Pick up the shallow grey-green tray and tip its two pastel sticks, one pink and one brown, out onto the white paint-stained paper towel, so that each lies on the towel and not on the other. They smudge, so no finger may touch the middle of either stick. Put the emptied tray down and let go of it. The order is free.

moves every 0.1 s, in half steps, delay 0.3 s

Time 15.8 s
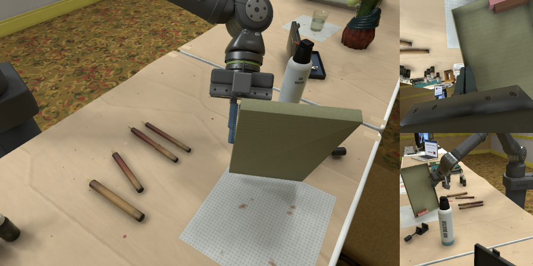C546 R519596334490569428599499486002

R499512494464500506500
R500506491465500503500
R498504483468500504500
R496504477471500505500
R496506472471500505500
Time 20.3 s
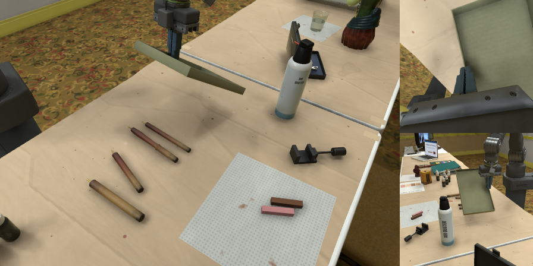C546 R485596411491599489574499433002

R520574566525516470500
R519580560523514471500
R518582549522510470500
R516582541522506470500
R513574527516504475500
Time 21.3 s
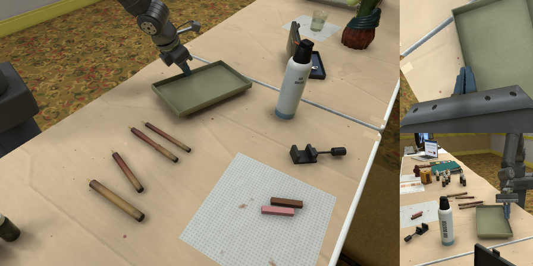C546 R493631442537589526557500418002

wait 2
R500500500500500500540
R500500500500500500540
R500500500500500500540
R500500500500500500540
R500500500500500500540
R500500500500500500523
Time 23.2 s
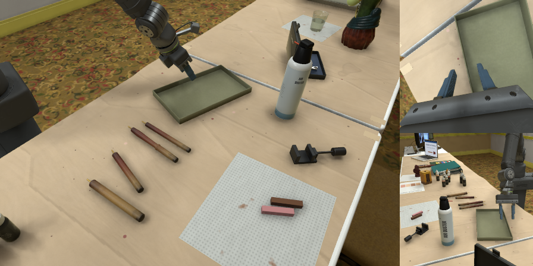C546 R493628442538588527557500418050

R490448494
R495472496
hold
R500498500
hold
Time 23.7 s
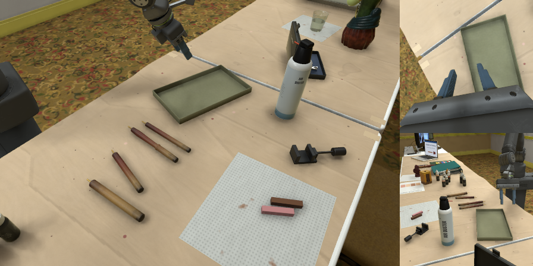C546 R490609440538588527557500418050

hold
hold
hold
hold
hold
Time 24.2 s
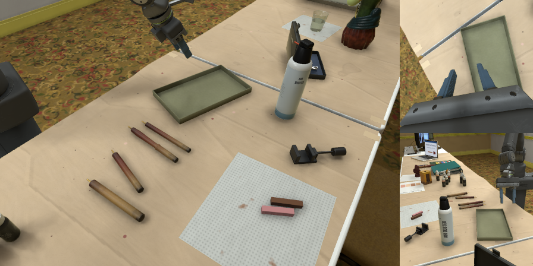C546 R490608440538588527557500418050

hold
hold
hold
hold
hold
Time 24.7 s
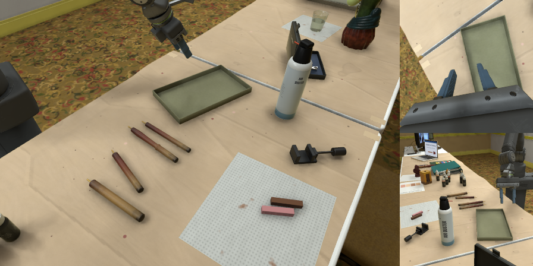C546 R490609440538588527557500418050

done
